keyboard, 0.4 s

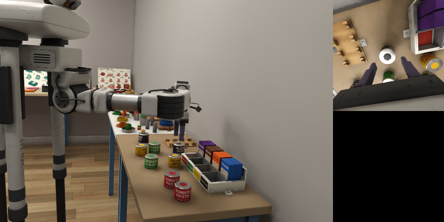R 79 363 1243, 0 100 0, 27 0 -96, 68. Base. Camera 452, 1 20 98, 100 -6 0

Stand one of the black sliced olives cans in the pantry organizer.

> d5 f24 w3
